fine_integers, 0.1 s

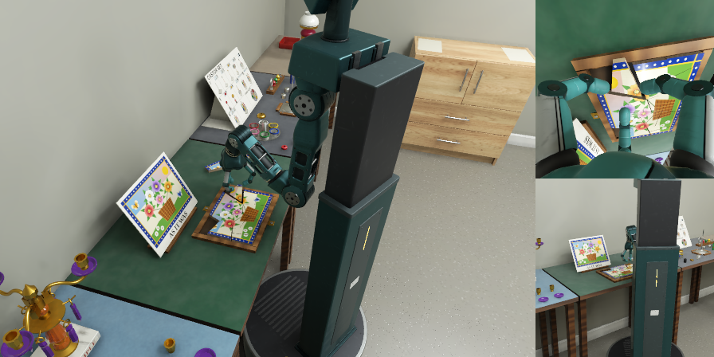R 349 65 51, -14 2 -99, -98 13 14, 47, tips 0 -32 136, 28 16 136, -28 16 137. Base. Camera -512 751 952, 56 -55 -62, -69 -72 2
34888,6469,5071,20096,-22892,-1576,4731,0,-3216,13635,2765,1596,13618,-2753,1589,13666,0,0,0

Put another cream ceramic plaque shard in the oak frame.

34889,6469,7565,20101,-22891,-1569,4718,0,-3209,13626,2802,1560,13612,-2721,1520,13650,-12,-1,0
